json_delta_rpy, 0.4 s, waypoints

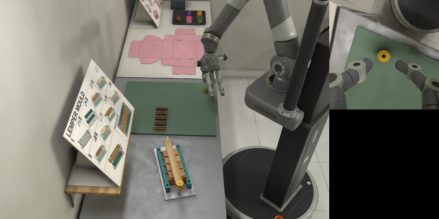R 430 80 74, 0 0 -100, -88 47 0, 40, tips 0 -33 176, 30 125 157, 0 30 178, -30 125 157. Base. Camera -472 1307 1269, 52 -52 -68, -72 -70 -2

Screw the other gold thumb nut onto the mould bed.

{"arm": {"position": {"x": 0.9, "y": 0.1, "z": -39.3}, "thumb": {"thumb_x": 0.0, "thumb_y": 0.1, "thumb_z": -0.1}, "index": {"index_x": 0.0, "index_y": -0.4, "index_z": 0.3}, "middle": {"middle_x": 0.0, "middle_y": -0.2, "middle_z": -0.1}, "ring": {"ring_x": 0.0, "ring_y": 0.0, "ring_z": -0.1}}, "base": {"forward": 0.1, "left": 0.1, "turn_left": 0.0}}
